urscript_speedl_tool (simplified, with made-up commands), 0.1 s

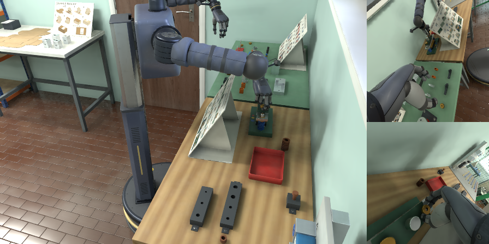R 348 739 1197, -1 100 0, 21 0 -98, 20, tips 14 28 124, 24 63 125, 6 63 125, -10 42 57, -22 41 52. L 189 579 1770, 0 100 0, -45 0 89, 57, tips 15 -11 124, 24 -82 125, 6 -83 126, -10 -40 66, -21 -40 59. Base. Camera 1672, -2 56 83, 100 4 0

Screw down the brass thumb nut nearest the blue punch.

right: speedl(in_tool([0.000, 0.000, 0.000, 0.00, 0.00, 0.00]), a=5)
right: rq_move(198)
right: set_thumb([-0.005, -0.038, 0.005])
right: set_index([0.001, 0.021, 0.005])
right: set_middle([0.000, 0.021, 0.005])
right: set_ring([0.000, 0.000, 0.000])
right: set_little([0.000, 0.000, 0.000])
left: speedl(in_tool([0.000, 0.000, 0.000, 0.00, 0.00, 0.00]), a=5)
left: rq_move(105)
left: set_thumb([0.000, 0.000, 0.000])
left: set_index([0.000, 0.000, 0.000])
left: set_middle([0.000, 0.000, 0.000])
left: set_ring([0.000, 0.000, 0.000])
left: set_little([0.000, 0.000, 0.000])
set_base([0.000, 0.000, 0.00])
